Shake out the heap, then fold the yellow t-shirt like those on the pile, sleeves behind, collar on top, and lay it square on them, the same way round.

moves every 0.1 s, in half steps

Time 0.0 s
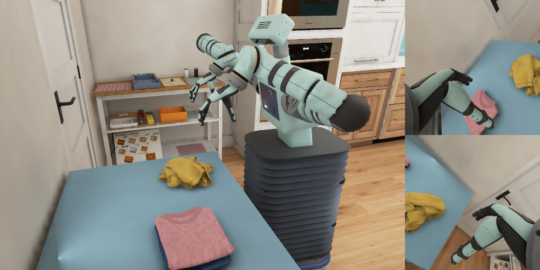C522 R498577533500600500402500483080t513490603i518589604m503590605e501526609 L509571448500600500598500517081t513510603i518411604m503411605e587553408

R503498503 L503496503
B502504501
B506515505
R500498497 L501500496 B511528509
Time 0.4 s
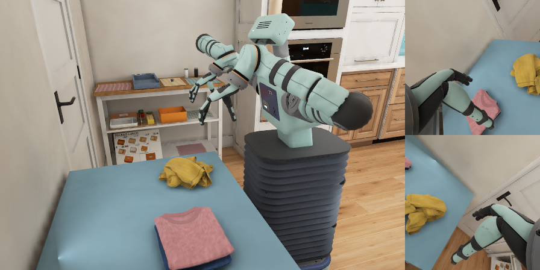C522 R497577532500600499402500482080t513490603i518589604m503590605e500526606 L509570446500600499598500518081t513510603i518411604m503411605e587552405

B515540512
B519549515
B520553517
B520552516
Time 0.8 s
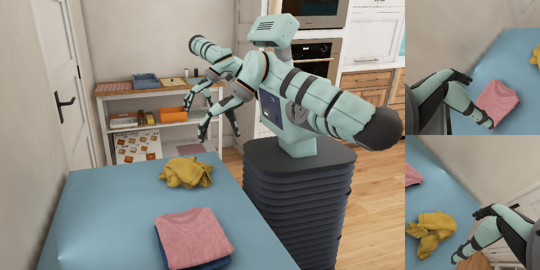C522 R493578499500600501403501477080t513490603i518589604m503590605e493526579 L509571414500600500597500523081t513510603i518411604m503411605e589553383

B518546514
B514536512
B509524508
B504511503
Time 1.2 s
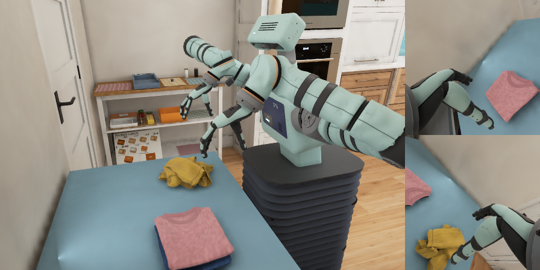C522 R492577481500600501403500474080t513490603i518589604m503590605e489526559 L511571397500600500597500526081t513510603i518411604m503411605e592552366

hold
R501496510
hold
hold
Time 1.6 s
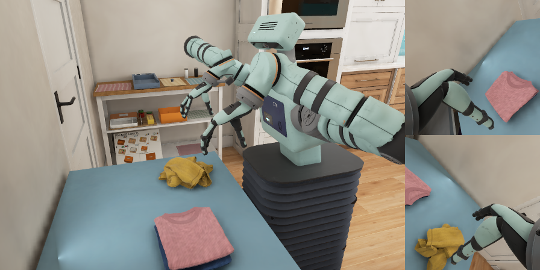C522 R492577483500600500403500474080t513490603i518589604m503590605e489526558 L511570399500600500597500526081t513510603i518411604m503411605e592552365

hold
hold
hold
hold
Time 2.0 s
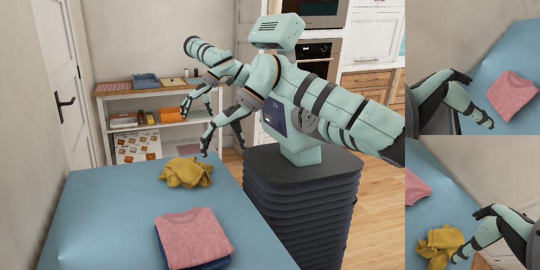C522 R492577482500600500403500474080t513490603i518589604m503590605e489526558 L510571398500600500597500526081t513510603i518411604m503411605e592552365

R498498513 L496500524t500495501i500505501m500505500e487488501
R496498518 L487504541500502500500t500490501i500510501m500511500e466488500
R494498523 L483506548t500489501i500513501m500512500e446504497
R494500525 L481508552500504500500t500491500i500508500m500507500e434524492
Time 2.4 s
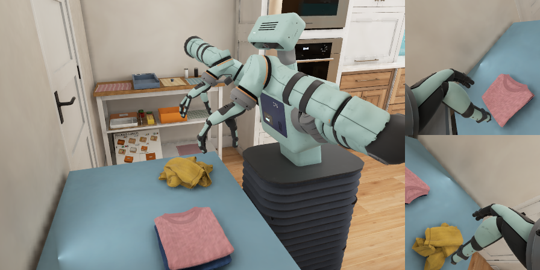C522 R491577485500600500403500474080t513490603i518589604m503590605e489526562 L508572405500600500597500525068t513501605i518421606m503420605e585551365

R493500527 L481508555500508500500t500492500m500502500e426528496
R493498527 L481512558500510500500t500499500m500502500e426528502
R490500530 L481516561500512500500t500497500i500501500
R490502532 L478518563501514501500t500487500i500508500m500505500
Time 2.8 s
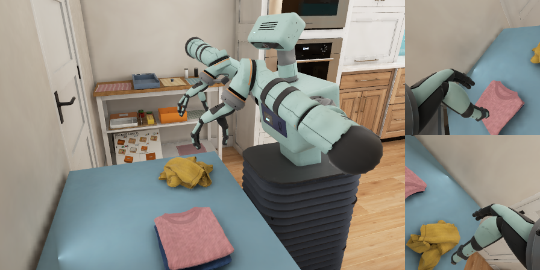C522 R489578492500600500403500474080t513490603i518589604m503590605e489527568 L503576419500600500599500517058t513495605i518426606m504424605e569556366

R487502535 L478522566501518501500t500499500i500501500m500502500
R484502538 L478526569500522500500t500496500i500503500m500503500
R483504539 L478532569500526500500t500505500i500498500m500501500e428546523
R483506539 L477534568500530500500e430558526
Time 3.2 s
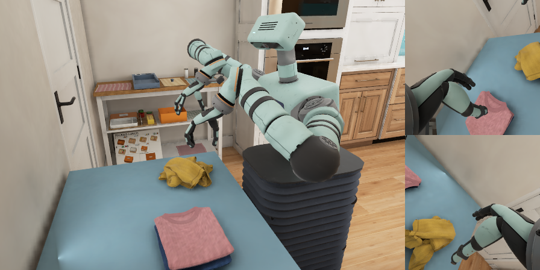C522 R485579500500600500403500474080t513490603i518589604m503590605e491530578 L497583434501600500600499499052t513492605i518428606m504427605e554563370

R480506539 L478538566501532501500
R478508541 L478540566501534501500
R480508539 L481540563500534500500
R480508539 L484540561500534500500
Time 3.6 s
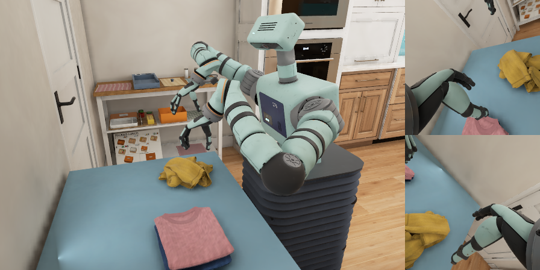C522 R480582509500600500403500474080t513490603i518589604m503590605e495534588 L492593448501600499596499473054t513494605i518428606m504427605e541575377

R480510539 L484542555501534501500e469572539
R481512538 L485542551501530501500e476572541
R480514537 L488542545501524501500
R480518534 L490542541501520501500
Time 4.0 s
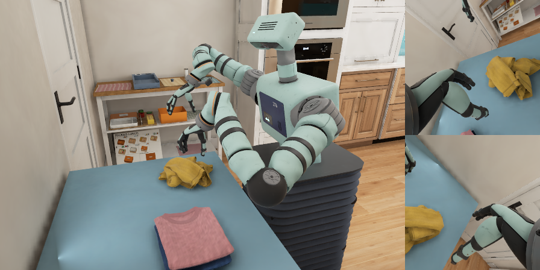C522 R475585517500600500403500474080t513490603i518589604m503590605e500537597 L489603459500600500588500453054t513494605i518428606m504427605e535589386

R480524531 L491544537500520500500
R480526528 L493544532500520500500
R480526525499500501500 L493542530500518500500
R481524524 L494542525500518500500
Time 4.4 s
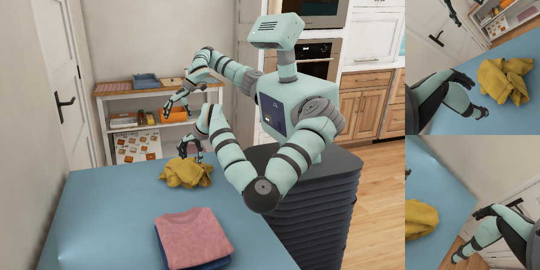C522 R470592523500600499403500474080t513490603i518589604m503590605e503541603 L486613466501600500580499440054t513494605i518428606m504427605e534599392

R484524524 L496540524501516501500e507546527
R484522521 L497534520500514503500e507542524
R491512511 L500520511500510503500
L503504503500504500500
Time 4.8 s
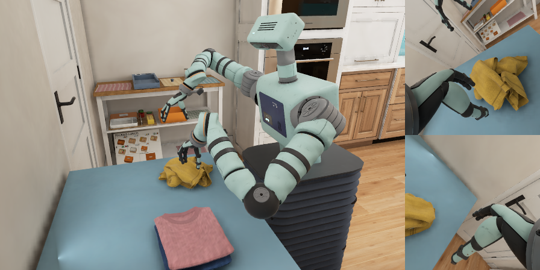C522 R467596527500600499403500474080t513490603i518589604m503590605e505543606 L486620470500600500574500433054t513494605i518428606m504427605e535607396

hold
L501496499
R503496500
hold
L504496499
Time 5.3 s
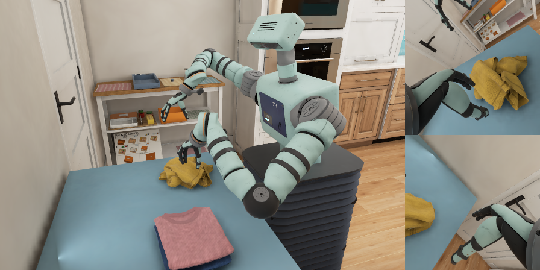C522 R467596527500600499403500474080t513490603i518589604m503590605e506543607 L485619470500600500574500433054t513494605i518428606m504427605e535607396

L504494499
hold
hold
hold
R501498499 L501498499
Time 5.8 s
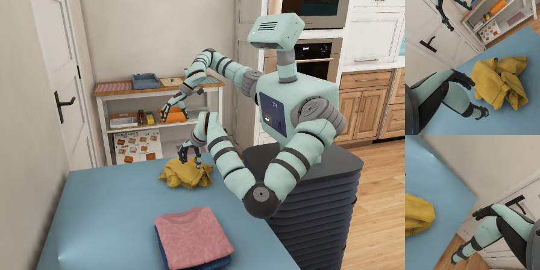C522 R467596527500600499403500474080t513490603i518589604m503590605e506543607 L486619470500600500574500433054t513494605i518428606m504427605e535606396

Re496496496 L501500499e508500503
Re496490496 Le514498506
R503498500e497484494 Le518494507
Re496482493 Le523490509
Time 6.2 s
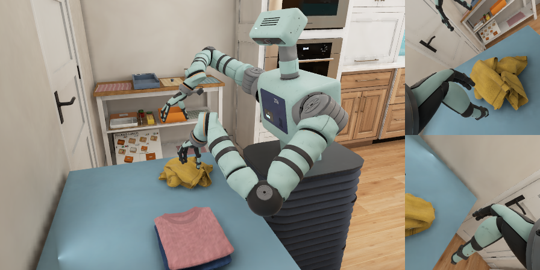C522 R467596527500600499403500474080t513490603i518589604m503590605e506541606 L486619470500600500574500433054t513494605i518428606m504427605e538606397

Re496480493 Le527486510
Re494478491 L503500500e531484512
Re494476491 Le531482512
Re494476491 Le530480513
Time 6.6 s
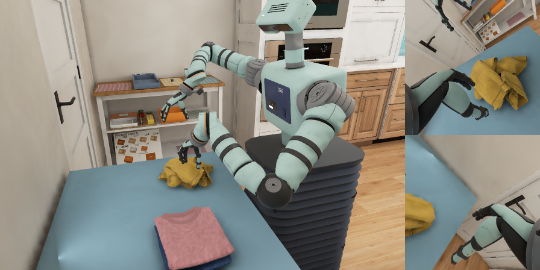C522 R467596527500600499403500474080t513490603i518589604m503590605e505536605 L486619470500600500574500433054t513494605i518428606m504427605e544601399

Re494478491 Le530478513
Re496478490 Le527476513
Re497480491 Le523478512
Re496484493 Le520480509
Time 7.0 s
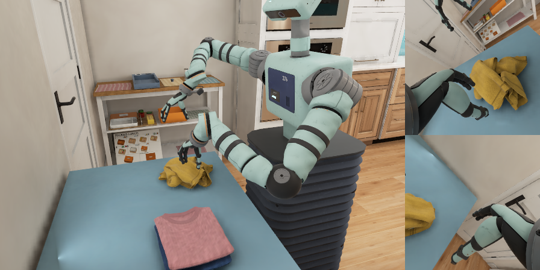C522 R467596527500600499403500474080t513490603i518589604m503590605e505530604 L486619470500600500574500433054t513494605i518428606m504427605e549596402

R503496500e497486494 L501496499e517480509
Re497488494 Le513484507
Re499492496 Le508488506
R501496499 L503496500
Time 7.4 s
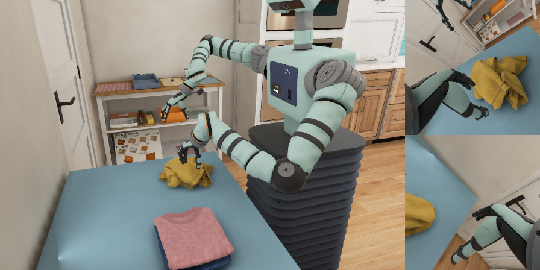C522 R467596527500600499403500474080t513490603i518589604m503590605e505528603 L486619470500600500574500433054t513494605i518428606m504427605e553593403

hold
hold
hold
hold
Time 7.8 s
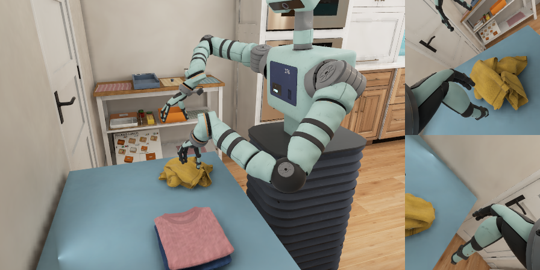C522 R467596527500600499403500474080t513490603i518589604m503590605e505528603 L486619470500600500574500433054t513494605i518428606m504427605e553593403

L504512499
L506528497
L506540494
L507546496
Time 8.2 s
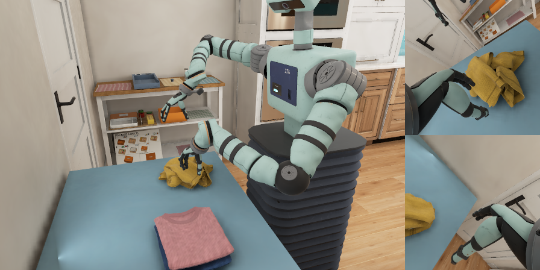C522 R467596527500600499403500474080t513490603i518589604m503590605e505527603 L486627469500600500574500433054t513494605i518428606m504427605e555595404

L507550496
L507550496501500501500
L506542494
L506532494
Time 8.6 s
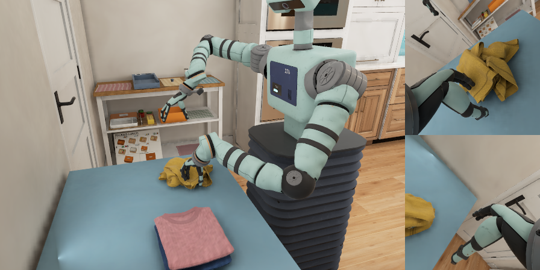C522 R467596527500600499403500474080t513490603i518589604m503590605e505527603 L487638468500600500574500433054t513494605i518427606m504427605e560599405

L504516499
L503502500
hold
Li500499500
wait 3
Lt500497500i500504500m500505500
hold
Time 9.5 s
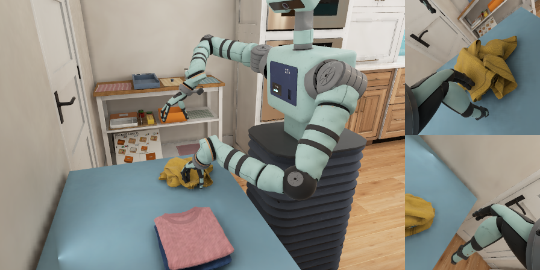C522 R467596527500600499403500474080t513490603i518589604m503590605e505527603 L488639468500600500574500433054t513494605i518427606m504428605e561600406

Lt500497500i500504500m500505500
Lt500497500i500504500m500505500
Lt500497500i500504500m500505500
Lt500496500i500505500m500505500
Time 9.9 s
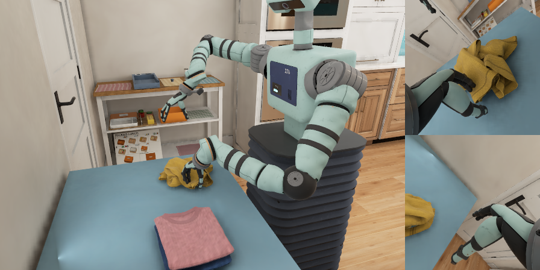C522 R467596527500600499403500474080t513490603i518589604m503590605e505527603 L488639468500600500574500433044t513490605i518432606m504435605e561600406

Li500505500m500505500
Lt500496500i500505500m500505500
Lt500496500i500506500m500505500
Lt500495500i500506500m500505500
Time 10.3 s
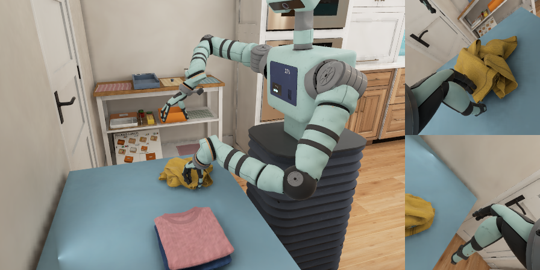C522 R467596527500600499403500474080t513490603i518589604m503590605e505527603 L488639468500600500574500433034t513486605i518438606m504441605e561600406

Lt500495500i500506500m500505500
Lt500495500i500506500m500505500
Lt500494500i500507500m500505500
Lt500494500i500507500m500505500
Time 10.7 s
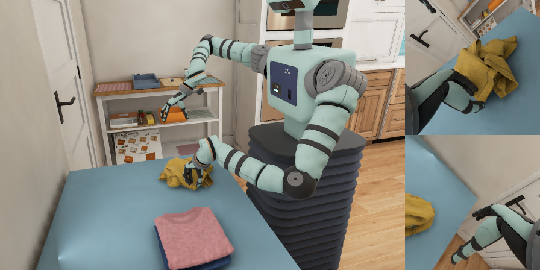C522 R467596527500600499403500474080t513490603i518589604m503590605e505527603 L488639468500600500574500433021t513480605i518446606m504447605e561600406

Lt499494500i500507500m500505500
Lt499494500i500507500m500506500
Lt500494500i500507500m500506500
Lt500493500i500508499m500506500
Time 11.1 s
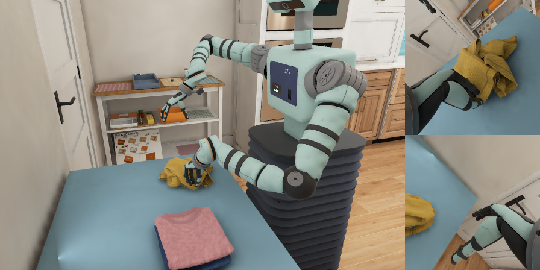C522 R467596527500600499403500474080t513490603i518589604m503590605e505527603 L488639468500600500574500433008t512473605i518453606m504453606e561600406

Lt500493500i500508498m500506500
Lt500493499m500506499
Lt500493499m500505499
Lt500492499
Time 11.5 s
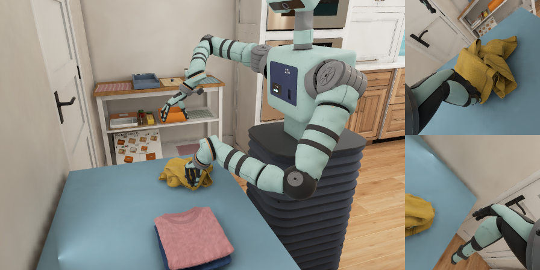C522 R467596527500600499403500474080t513490603i518589604m503590605e505527603 L488639468500600500574500433000t512467605i518460605m504460605e561600406

hold
Lt501490498i499504499m500502499
Lt502481492i498512495m500506497
Lt504470486i497519490m501510494
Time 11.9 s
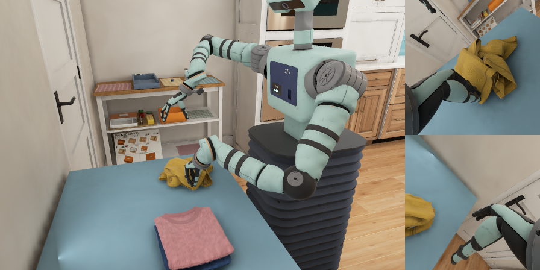C522 R467596527500600499403500474080t513490603i518589604m503590605e505527603 L488639468500600500574500433000t512464605i518459605m503461606e561600406

Lt504468484i496521489m502511494
Lt505471485
hold
hold
Lt505478489i497512493m502506495
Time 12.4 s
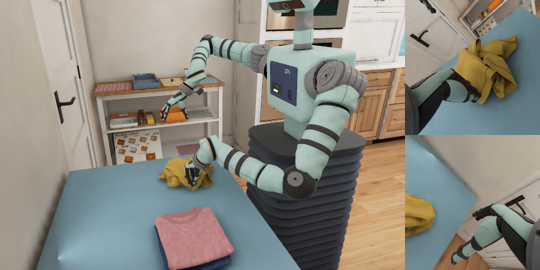C522 R467596527500600499403500474080t513490603i518589604m503590605e505527603 L488639468500600500574500433000t511460604i518462604m503462605e561600406

Lt503499498i500496500m500492500
Lt502525501i501475502m500473501
Lt501534502i500470502m501468501
Lt501529501i499477501
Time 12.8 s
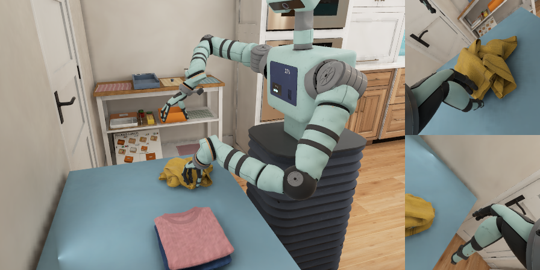C522 R467596527500600499403500474080t513490603i518589604m503590605e505527603 L488639468500600500574500433035t512483606i519437607m502435606e561600406

Lt500517499i498485499m501487499
Lm501495499
hold
hold
hold
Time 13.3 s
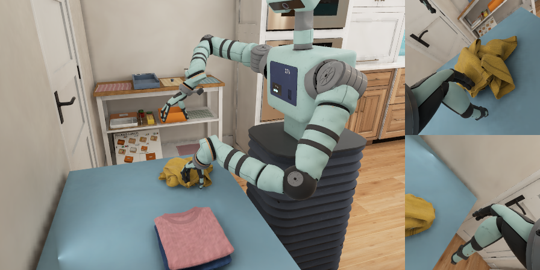C522 R467596527500600499403500474080t513490603i518589604m503590605e505527603 L488639468500600500574500433055t512494604i517427606m503427605e561600406

hold
L503496500
hold
L501494501
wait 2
L503496500
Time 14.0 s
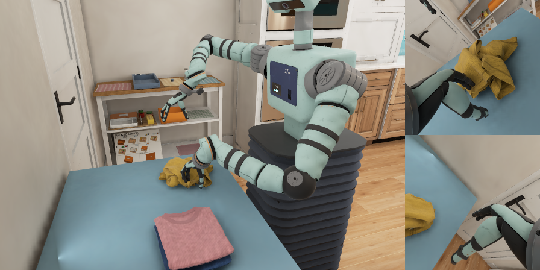C522 R467596527500600499403500474080t513490603i518589604m503590605e505527603 L488639468500600500574500433055t512494604i517427606m503427605e560600406

L504494501
hold
L503496500
L501494501
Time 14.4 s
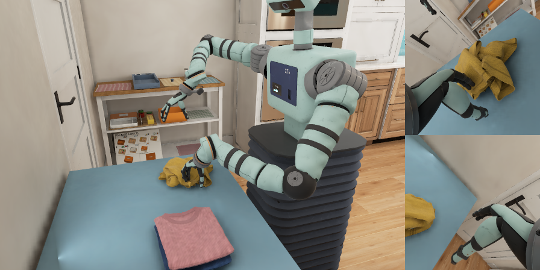C522 R467596527500600499403500474080t513490603i518589604m503590605e505527603 L488638469500600500574500433055t512494604i517427606m503427605e561600406

hold
hold
L503496500
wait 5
L503504500
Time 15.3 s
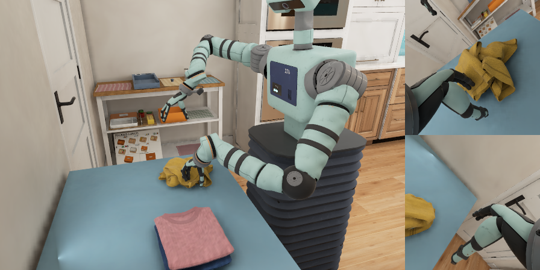C522 R467596527500600499403500474080t513490603i518589604m503590605e505527603 L488638469500600500574500433055t512494604i517427605m503427605e560600406

L503512500
L503514500
L503512500
L503508500
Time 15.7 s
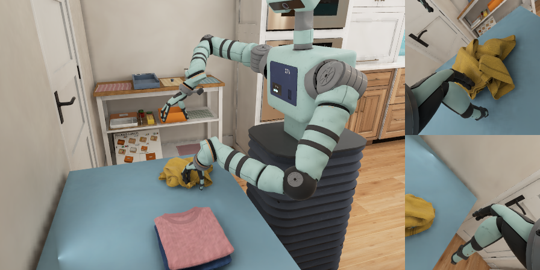C522 R467596527500600499403500474080t513490603i518589604m503590605e505527603 L488641469500600500574500433055t512494604i517427605m503427605e561600406

Li501500500
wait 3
Lt500495500i500505500m500505500
hold
Lt500495500i500505500m500505500
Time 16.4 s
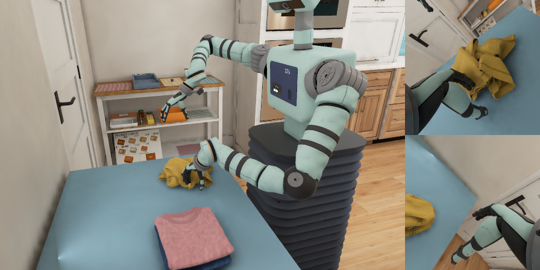C522 R467596527500600499403500474080t513490603i518589604m503590605e505527603 L488641469500600501574501433049t512491604i518430605m504430605e561601407

Lt500495500i500505500m500505500
L503498500i500505500m500505500
Lt500496500i500505500m500505500
Lt500496500i500505500m500505500
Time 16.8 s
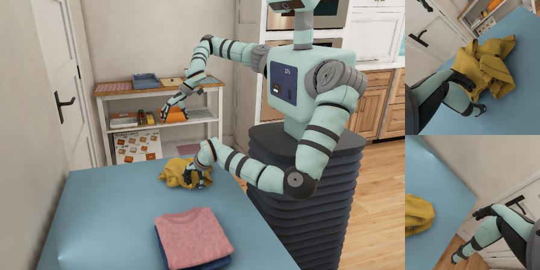C522 R467596527500600499403500474080t513490603i518589604m503590605e505527603 L488641469500600500574501433040t513487604i518434605m504435605e561601407

Lt500496500i500505500m500505500
Lt500496500i500506500m500505500
Lt500496500i500506500m500505500
Lt500496500i500506500m500505500
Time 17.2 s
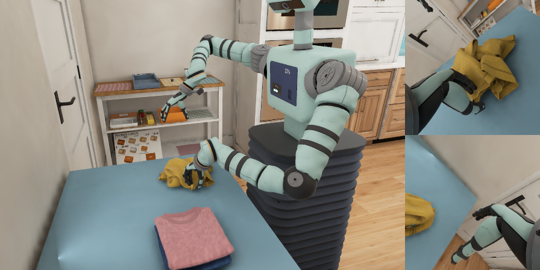C522 R467596527500600499403500474080t513490603i518589604m503590605e505527603 L488641469500600500574501433028t513482605i518441606m504442605e561601407

Lt500496500i500506500m500505500
Lt500496500i500506500m500505500
Lt500495500i500507500m500505500
Lt500495500i500507500m500505500
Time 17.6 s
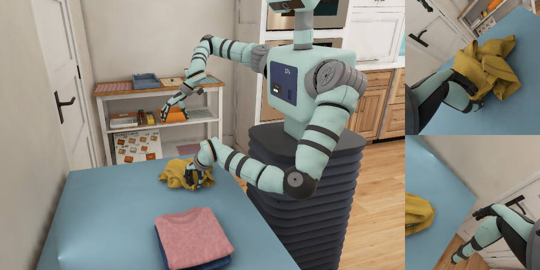C522 R467596527500600499403500474080t513490603i518589604m503590605e505527603 L488641469500600500574500433018t513477605i518447606m504448605e561601407

Lt500495500i500507499m500505500
Lt500495500i500508499m500505500
Lt500495500i500507500m500505500
Lt500494500i500506500m500505500
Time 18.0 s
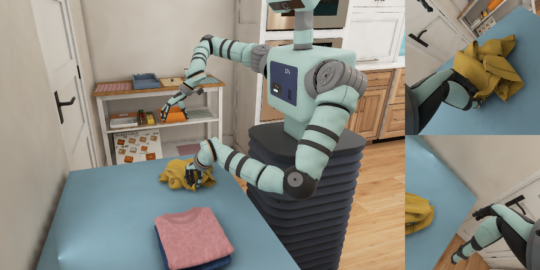C522 R467596527500600499403500474080t513490603i518589604m503590605e505527603 L488641469500600500574500433006t513472605i518454606m504454606e561601407

Lt500494499i500507498m500506499
Lt500493500i500507498m500506500
Li500503499m500506500
Lt500490497i499506498m500502499
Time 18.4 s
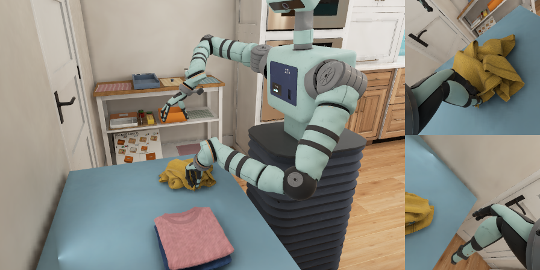C522 R467596527500600499403500474080t513490603i518589604m503590605e505527603 L488641469500600500574500433000t513471606i518458605m504459606e561601407

Lt502477492i498514494m500507496
Lt503468485i497520490m501510494
Lt504467484i497521489m501511494
hold
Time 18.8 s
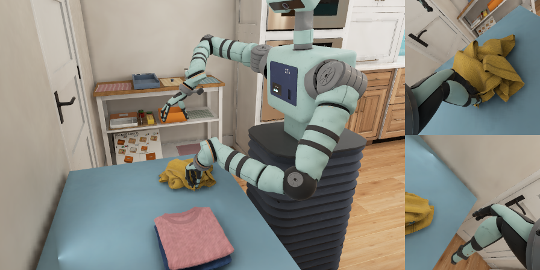C522 R467596527500600499403500474080t513490603i518589604m503590605e505527603 L488641469500600500574500433000t513469606i518459605m503462605e561601407

hold
hold
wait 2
L503500500
hold
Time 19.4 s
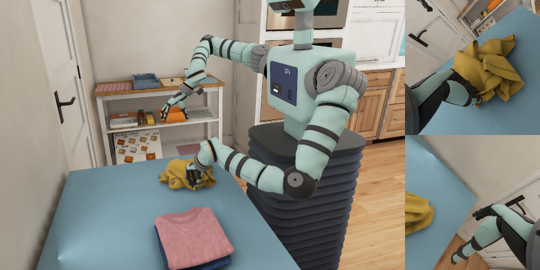C522 R467596527500600499403500474080t513490603i518589604m503590605e505527603 L488642469500600500574500433000t513469606i518459605m504461605e561601407

hold
hold
hold
hold
L501500499
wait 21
L500480497500498500500
L499460496500496500500
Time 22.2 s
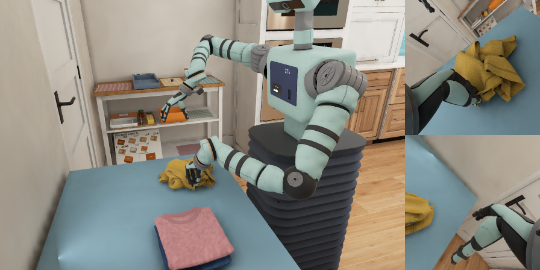C522 R467596527500600499403500474080t513490603i518589604m503590605e505527603 L488639469500600500575500434000t513469606i518459605m504461605e561600406

L496450493500496500500
L492446489500494500500
L487442484500480500500
L483440480500468500500e489492503
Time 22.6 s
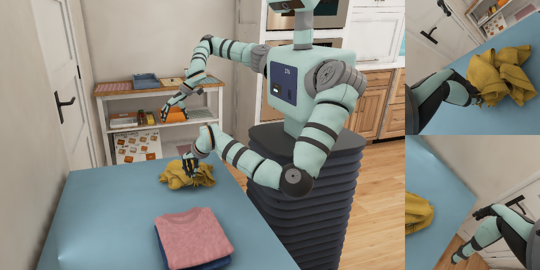C522 R467596527500600499403500474080t513490603i518589604m503590605e505527603 L485627466500600500582500443000t513469606i518459605m504461605e558597404

L478442472500464500500
L472444466500464500500
L466446460499468501500
L464450457499474501500
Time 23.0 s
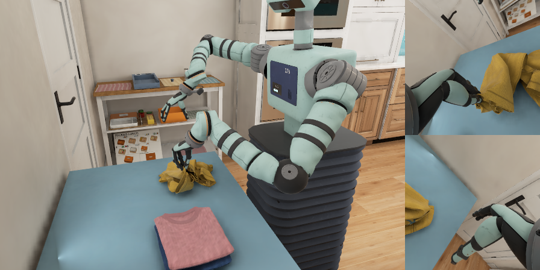C522 R467596527500600499403500474080t513490603i518589604m503590605e505527603 L478616458500600500594501465000t513469606i518459605m504461605e554594404

L462458456500482500500
L465466459500488500500
L469472460500492500500
L473478464
